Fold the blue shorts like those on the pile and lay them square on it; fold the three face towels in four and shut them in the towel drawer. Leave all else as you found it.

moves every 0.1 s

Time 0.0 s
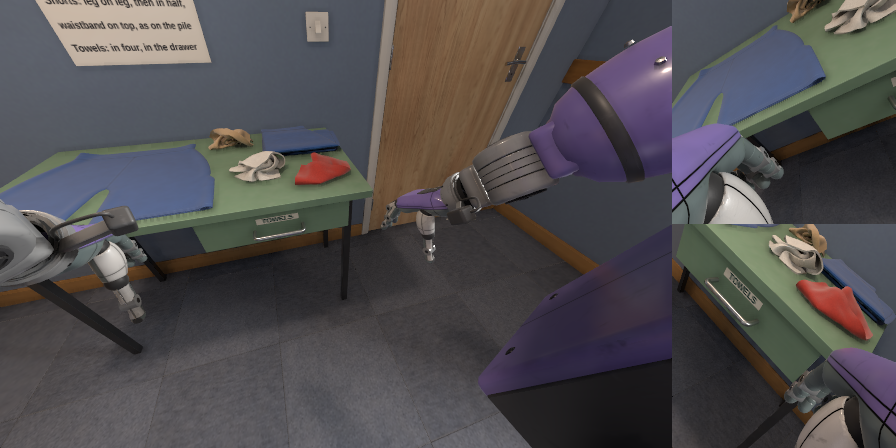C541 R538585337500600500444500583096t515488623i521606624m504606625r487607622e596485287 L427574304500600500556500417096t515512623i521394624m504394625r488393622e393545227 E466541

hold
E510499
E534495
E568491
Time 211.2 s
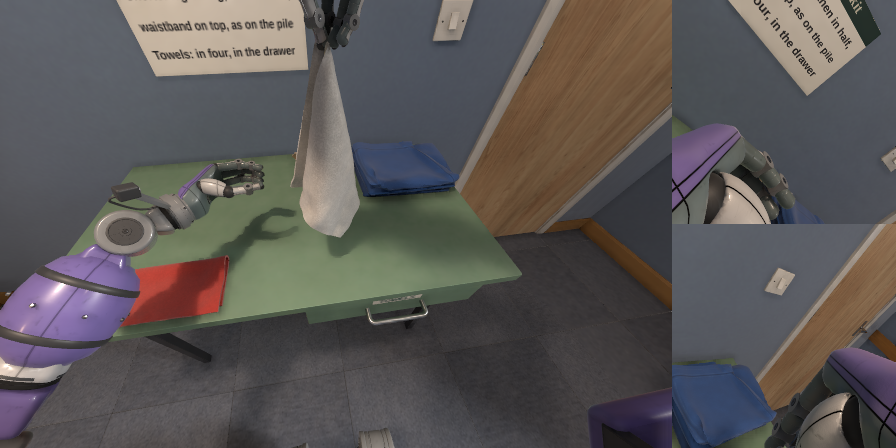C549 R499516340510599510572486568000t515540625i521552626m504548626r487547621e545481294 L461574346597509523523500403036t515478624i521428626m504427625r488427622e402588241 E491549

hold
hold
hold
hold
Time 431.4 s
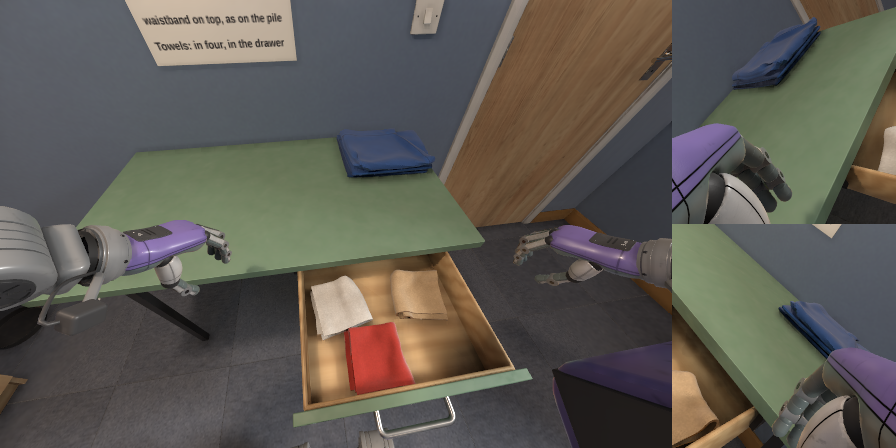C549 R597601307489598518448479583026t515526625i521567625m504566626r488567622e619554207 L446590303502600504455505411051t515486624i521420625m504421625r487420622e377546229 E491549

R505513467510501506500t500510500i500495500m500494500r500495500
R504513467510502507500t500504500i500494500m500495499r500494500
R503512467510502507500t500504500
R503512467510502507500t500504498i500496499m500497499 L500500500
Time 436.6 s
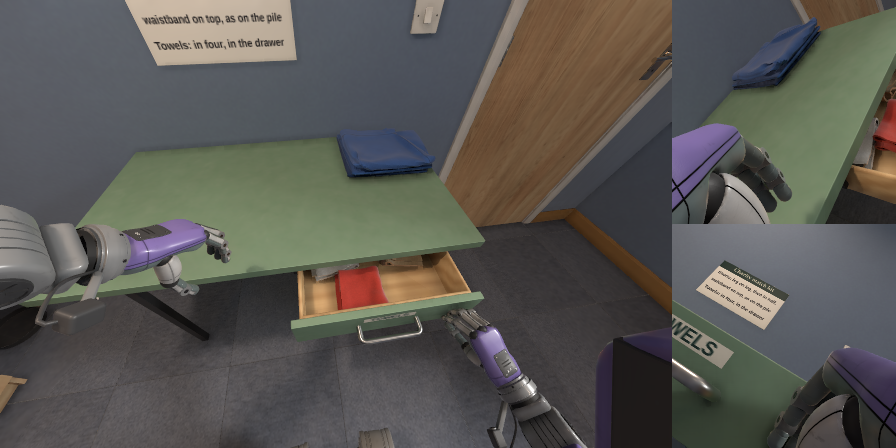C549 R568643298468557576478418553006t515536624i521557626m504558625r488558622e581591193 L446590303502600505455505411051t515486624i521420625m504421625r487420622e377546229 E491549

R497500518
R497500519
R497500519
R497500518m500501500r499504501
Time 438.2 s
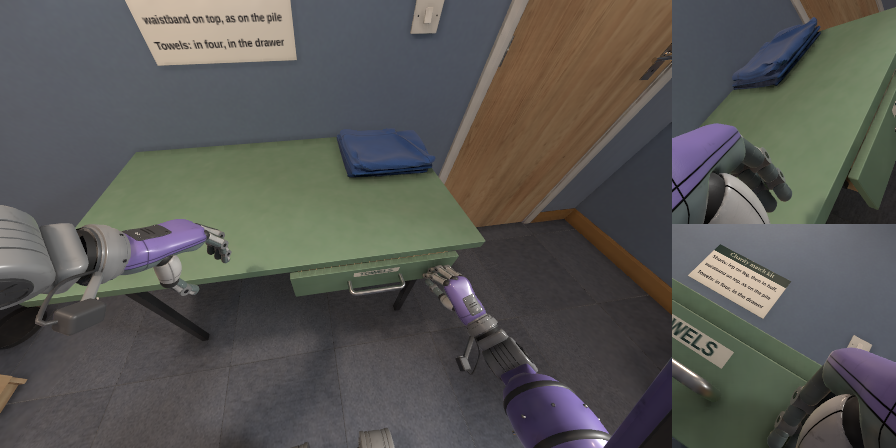C549 R564643326468557576478418552006t515536624i521557626m504558625r487558621e583600214 L446590303502600505455505411051t515486624i521420625m504421625r487420622e377546229 E491549

R499499507
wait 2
R500500501r500505502
hold
R500500503
R499500505
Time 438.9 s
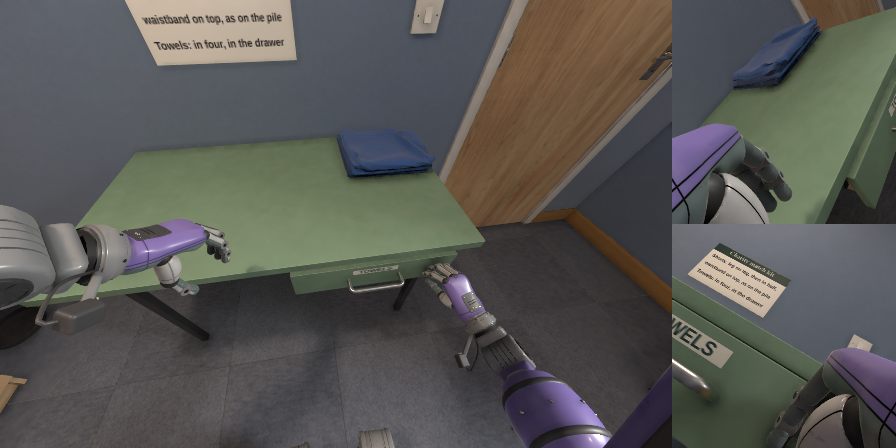C549 R564643327468557576478418553006t515536624i521557626m503557625r488558622e583601216 L446590303502600505455505411051t515486624i521420625m504421625r487420622e377546230 E491549

R499500506
R499500506m501500500
R499500506
R499500506
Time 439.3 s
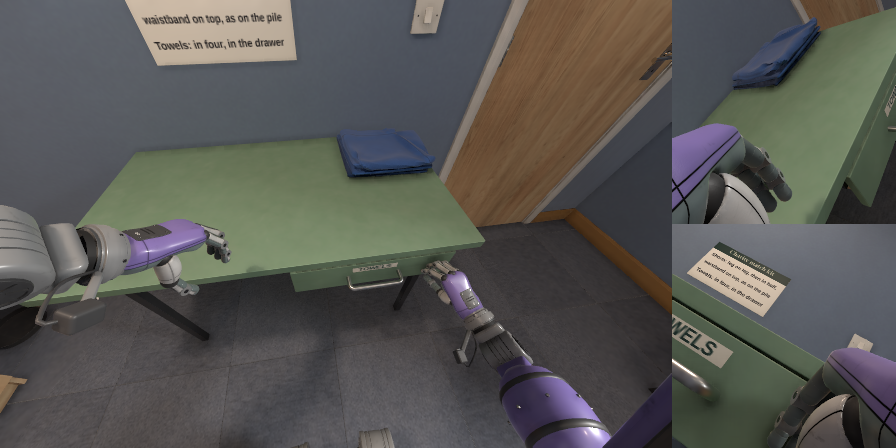C549 R564643329468557576478418553006t515536624i521557626m504557625r488558622e583601217 L446590303502600505455505411051t515486624i521420625m504421625r487420622e377546230 E491549

R499500506
R499500505
R499500505r499504502
R499499506
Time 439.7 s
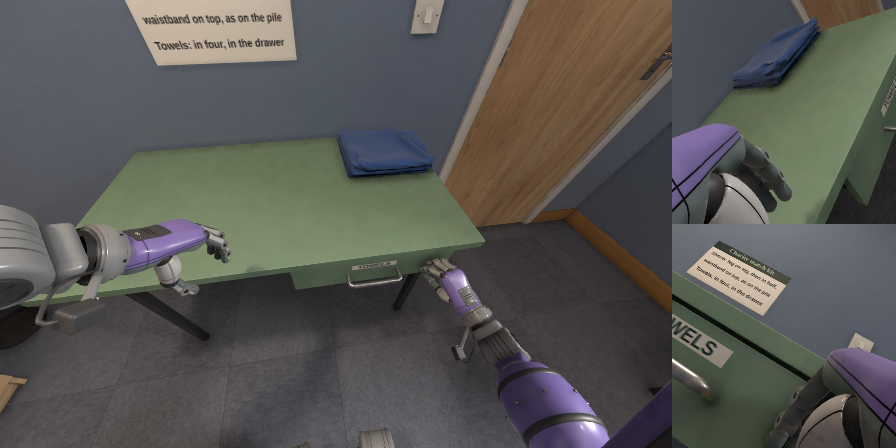C549 R564643331468557576478418553006t515536624i521557626m504557625r488558622e583601219 L446590303502600505455505411051t515486624i521420625m504421625r487420622e377546230 E491549

hold
R499500503
hold
hold
R501500496t500495500i500506500m500505500r499509501
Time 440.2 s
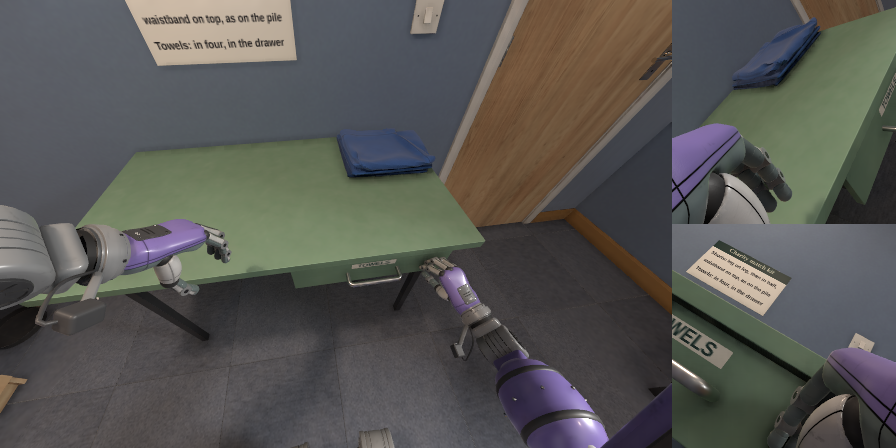C549 R564643332468557576478418552006t515536624i521557626m504557625r488557622e583602220 L446590303502600505455505411051t515486624i521420625m504421625r487420622e377546230 E491549

R502499491499500500500t500489500i500511500m500511500r499517501
R505497484t500484500i500516500m500513500r500517499
R508496479498500499500t500482500i500518500m500514500r501514499e504491481
R509493479497499498500m500513500r501508499e509488480
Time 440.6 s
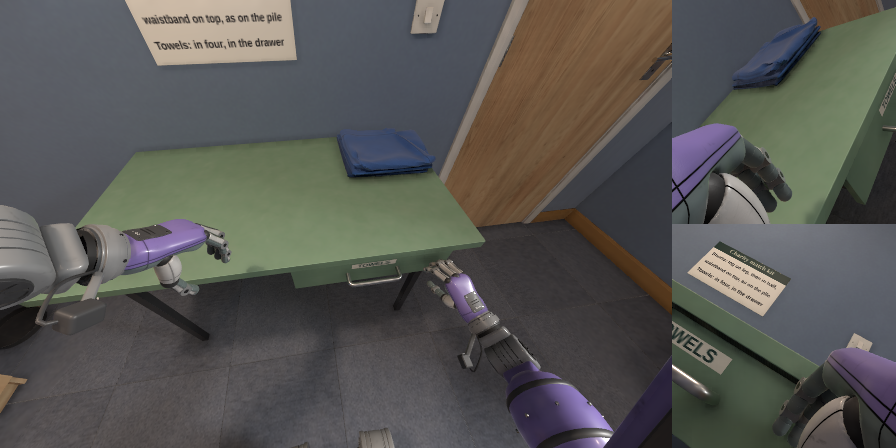C549 R566642325469559575477419554035t515522625i521572626m504570625r487576622e585599213 L446590303502600504455505411051t515486624i521420625m504421625r487420622e377546229 E491549

R511491481495499498500e515485481
R513489484494499498500
R515486486494499497500
R515485487494498497500
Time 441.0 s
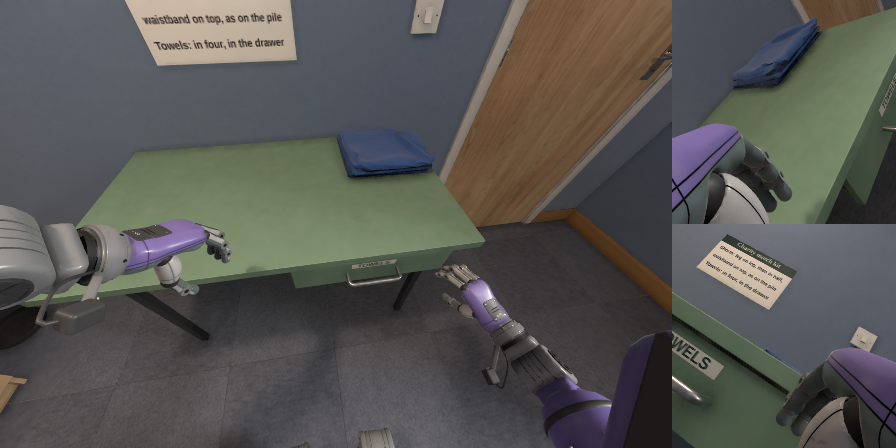C549 R571637318470566569473425560050t515514624i521579626m504579625r488580622e593591206 L446590303502600504455505411051t515486624i521420625m504421625r487420622e377546229 E491549

R515484487493498497500
R514485488493498497500
R514484489494498497500
R515484489494498497500
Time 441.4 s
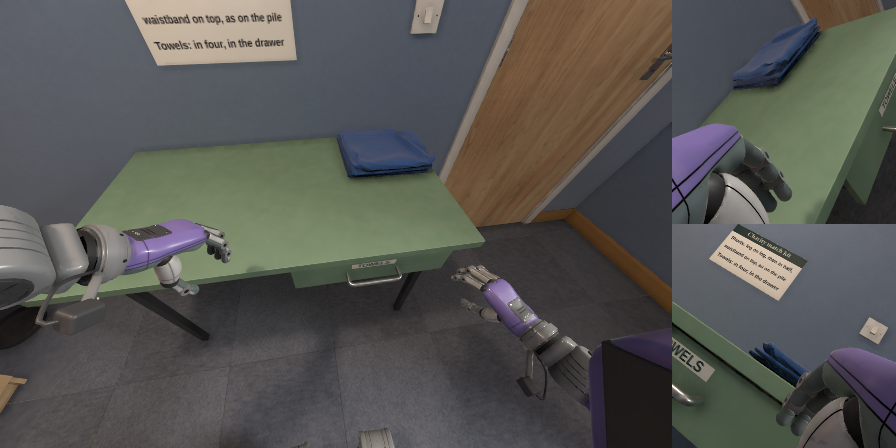C549 R578631312471574561468433567050t515514624i521579626m504580625r488580622e604579202 L446590303502600504455505411051t515486624i521420625m504421625r487420622e377546229 E491549

R515484490493499497500
R515483490493499497500
R515483491493498496500
R515483492493498496500
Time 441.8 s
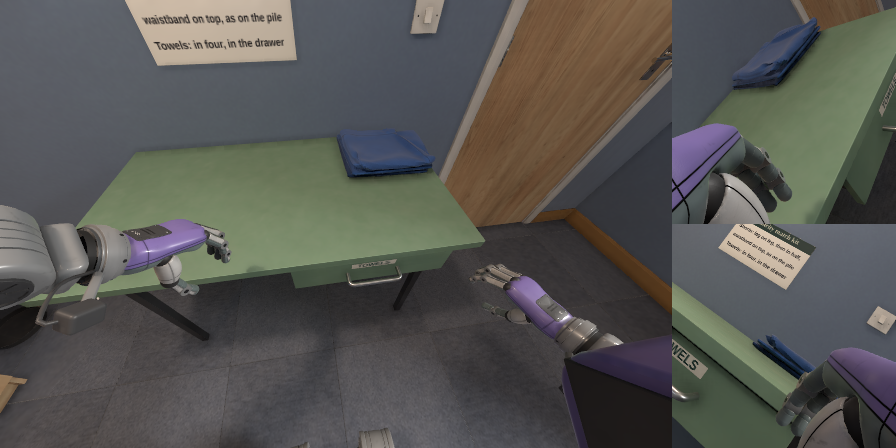C549 R584624307474581552463442573050t515514624i521579626m504580625r488580622e613564201 L446590303502600504455505411051t515486624i521420625m504421625r487420622e377546229 E491549

R514483493494498497500
R511487495495499498500
R508490497496499498500
R505495498
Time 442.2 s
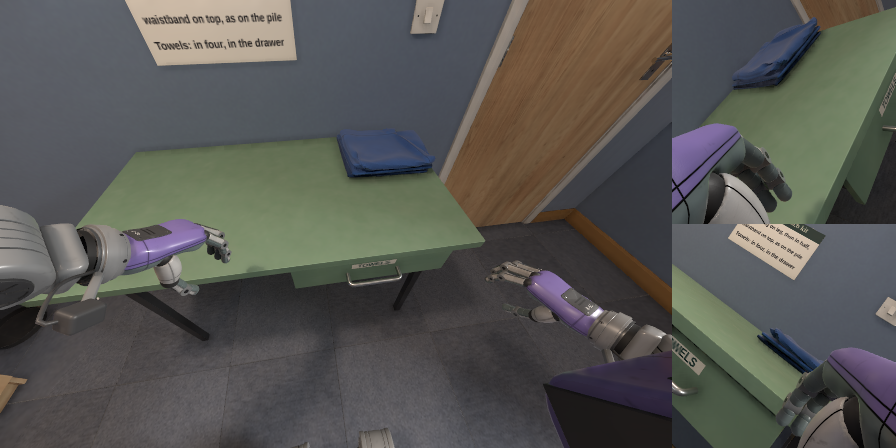C549 R589618304476586544460450576050t515514624i521579626m504580625r488580622e618551203 L446590303502600504455505411051t515486624i521420625m504421625r487420622e377546229 E491549

hold
hold
hold
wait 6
R500499500
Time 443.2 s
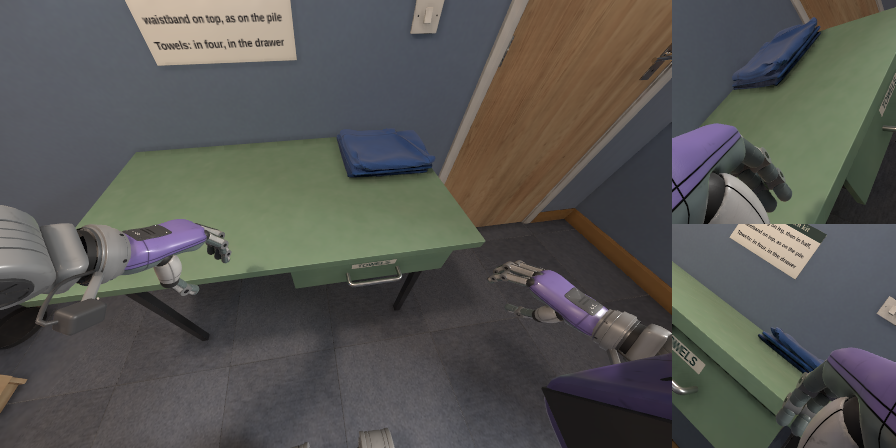C549 R590617304476587544459450576050t515514624i521579626m504580625r488580622e619550203 L446590303502600504455505411051t515486624i521420625m504421625r487420622e377546229 E491549

hold
hold
hold
hold
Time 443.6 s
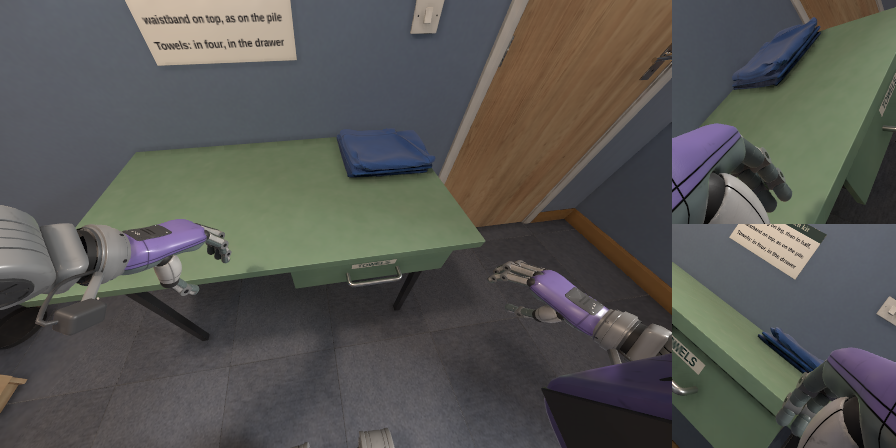C549 R590617304476587544459450576050t515514624i521579626m504580625r488580622e619550203 L446590303502600504455505411051t515486624i521420625m504421625r487420622e377546229 E491549

done
